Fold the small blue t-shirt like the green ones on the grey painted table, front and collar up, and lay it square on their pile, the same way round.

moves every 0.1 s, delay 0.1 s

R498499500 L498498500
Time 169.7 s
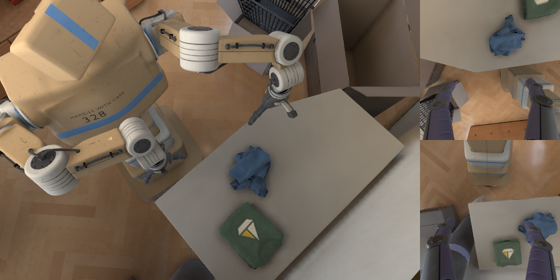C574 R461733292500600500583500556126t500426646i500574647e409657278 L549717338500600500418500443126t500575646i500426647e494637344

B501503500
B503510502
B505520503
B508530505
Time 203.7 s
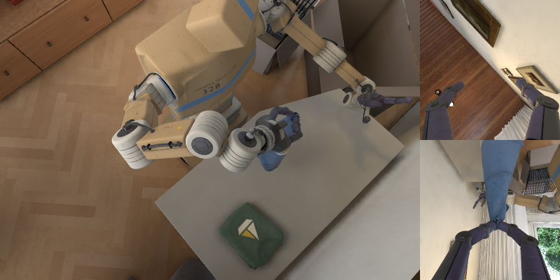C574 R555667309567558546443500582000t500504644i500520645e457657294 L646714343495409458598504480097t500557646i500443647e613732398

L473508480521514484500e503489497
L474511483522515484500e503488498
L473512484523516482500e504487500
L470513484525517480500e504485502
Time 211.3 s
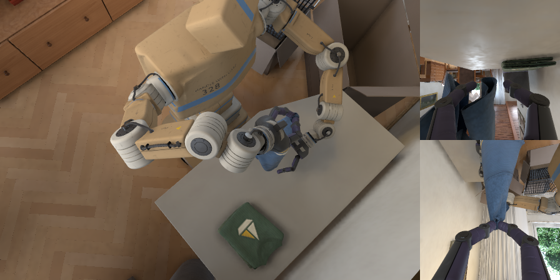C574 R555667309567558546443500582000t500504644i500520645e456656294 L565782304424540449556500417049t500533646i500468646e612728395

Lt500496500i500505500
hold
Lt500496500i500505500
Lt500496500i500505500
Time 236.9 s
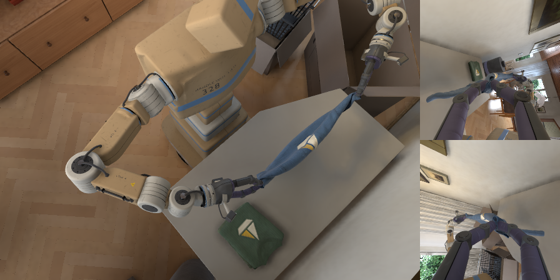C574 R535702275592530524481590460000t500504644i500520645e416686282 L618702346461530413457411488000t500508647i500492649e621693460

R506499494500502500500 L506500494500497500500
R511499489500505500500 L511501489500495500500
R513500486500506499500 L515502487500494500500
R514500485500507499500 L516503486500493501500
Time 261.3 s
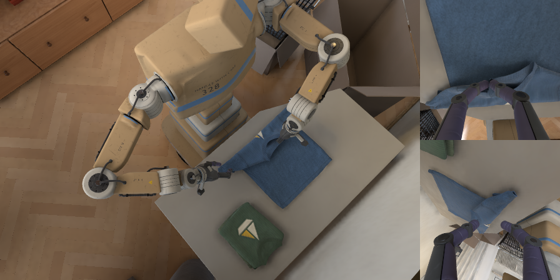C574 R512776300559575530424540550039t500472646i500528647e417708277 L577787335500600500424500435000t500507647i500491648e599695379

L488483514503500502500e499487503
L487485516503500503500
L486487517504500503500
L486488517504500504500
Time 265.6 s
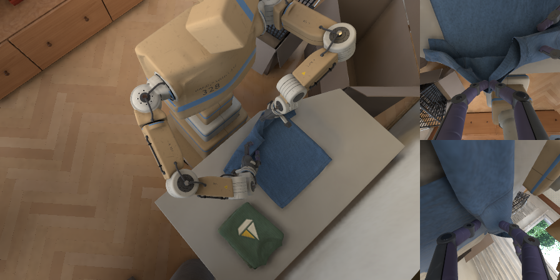C574 R546795325528558577447443562032t500475646i500524647e476726279 L558779357486597517424501435000t500507647i500491648e600688383

hold
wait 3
Rt500506500i500494500
hold
Rt500506500
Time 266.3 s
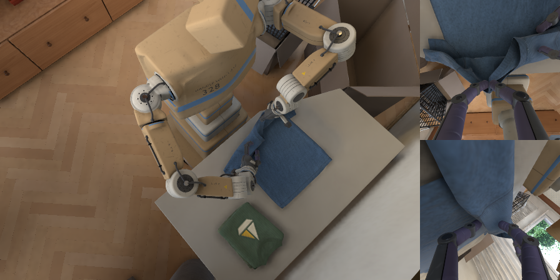C574 R546795325528558577447443562024t500480646i500520647e475726279 L558779357486597517424501435000t500507647i500491648e600688383

Rt500506500i500494500
Rt500506500i500494500
Rt500506500i500494500
Rt500506500i500494500
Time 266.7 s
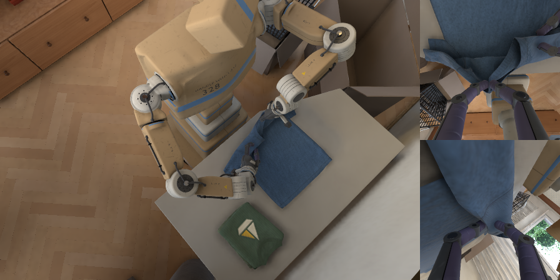C574 R546795325528558577447443562010t500487647i500514647e475726279 L558779357486597517424501435000t500507647i500491648e600688383

Rt500506500i500494500
Rt500506500i500494500
Rt500506500i500494500
Rt500506499i500493499
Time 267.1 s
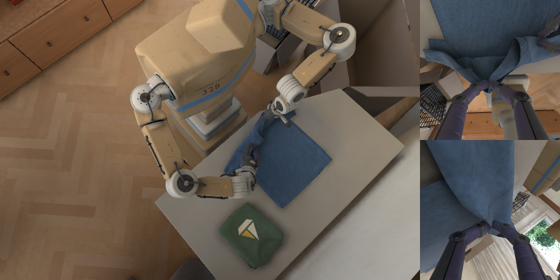C574 R546795325528558577447443562000t500493648i500509648e475726279 L558779357486597517424501435000t500507647i500491648e600688383

Rt500507499i500492499
Rt500507497i500491496
Rt500517492i500477489
Rt500525485i500466479
Rt500527484i500462476
Rt500527484
Ri500463476
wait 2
R498494502497500498500
R497489503494500495500 L499499502500500501500
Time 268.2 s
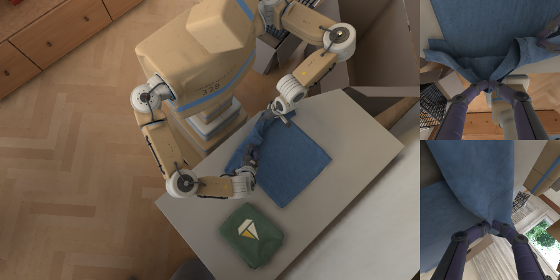C574 R546795325528559576446444563000t500494648i500509648e475725279 L558779357486597518424501435000t500507647i500491648e600688383

R495483505491501491500 L498499503
R494479507489501489500 L497500503501500501500
R492479509487500488500 L497500504501500501500
R491482510487500487500 L497500505501500501500
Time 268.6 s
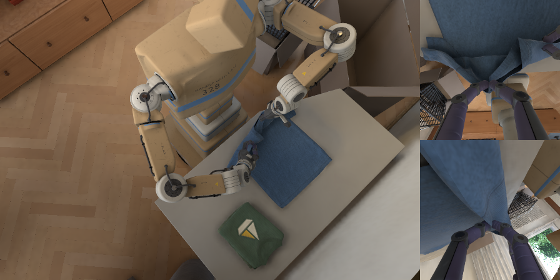C574 R544788327538565566440463571000t500494648i500509648e465721274 L557779358485597519424500435000t500507647i500491648e601689383

R490488511487500487500e481492494 L496501506501500501500
R489492512487500487500 L495502506502500502500
R486496515487500488500 L494504508502500503500
R484499517488500488500 L492506510503500503500
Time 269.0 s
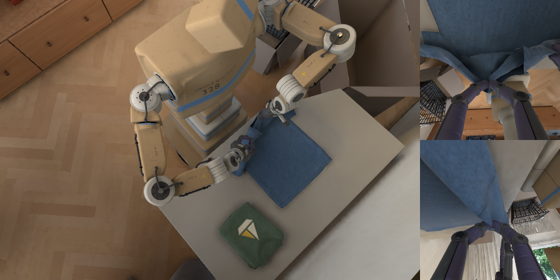C574 R540784332550569552436489576000t500494648i500509648e457719273 L555780360482596521424500435000t500507647i500491648e602690383

R483499518489500488500 L491508511503500502500
R483500518489500489500 L491509511503500502500
R483500518489500489500 L491510511503500503500
R483502517490500490500 L491511511503500503500
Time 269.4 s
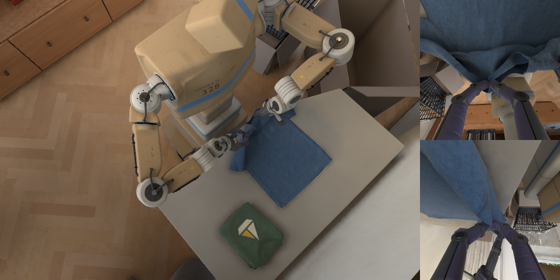C574 R533785338561568541436512576000t500494648i500509648e451724273 L552784365479594525424500435000t500507647i500491648e602695382

R483506516492500491500 L490512511503500503500
R484509515493500492500 L491512511503500503500
R485512513494499493500 L492511510503500503500
R487515511494499494500 L493511509503500503500
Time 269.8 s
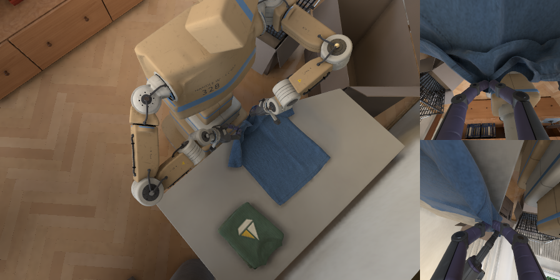C574 R527788344568565534438527573000t500494648i500509648e444735276 L548790369475592530424500435000t500507647i500491648e602700381

R490514508495500495500 L495509507502500502500
R493510505497500496500 L497506505501500502500
R496505503498500498500 L498503503
hold
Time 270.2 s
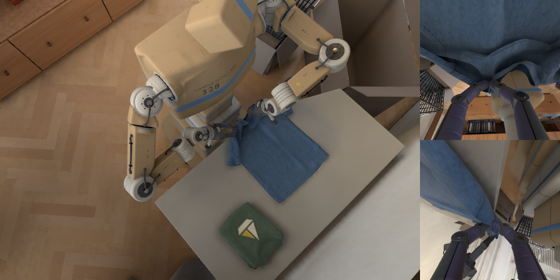C574 R524793346571563531439534572000t500494648i500509648e437743280 L546793371472591532424499436000t500507647i500491648e602704381

hold
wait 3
R501499502
hold
hold
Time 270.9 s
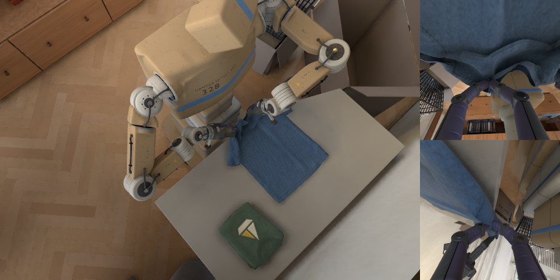C574 R524793347571563531439534572000t500494648i500509648e437743281 L546793371472591532424499435000t500507647i500491648e602704381

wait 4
R498498500498498498500 L500499502501500500500
R497498499496495496500 L499499503
R495498498493492494500 L498499505
R494497498492489492500e488492499 L498498505
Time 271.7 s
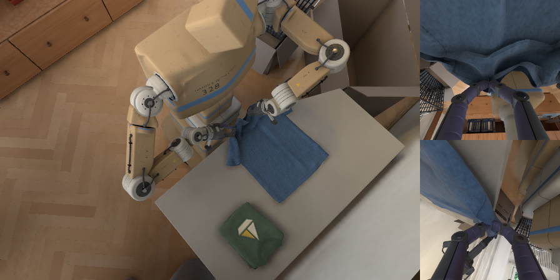C574 R524793346572562532437539567000t500494648i500509648e434743281 L546793371472590533424500435000t500507647i500491648e602704380

R493498497491487491500e486491499 L498498506501500500500
R493498497491487491500 L498499506501500501500
R493499497491488492500 L498500506501500501500
R494499498491488492500 L498499505501500501500
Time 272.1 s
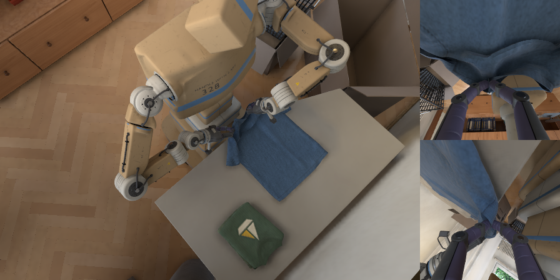C574 R521792345573558536432553551000t500494648i500509648e429740281 L545793373472590534424500435000t500507647i500491648e602704381

R494499498491488491500 L498499505
R494499498490487491500 L498499506501500500500
R494500498490488491500 L498499505501499500500
R495500499491489490500 L498499504501499501500
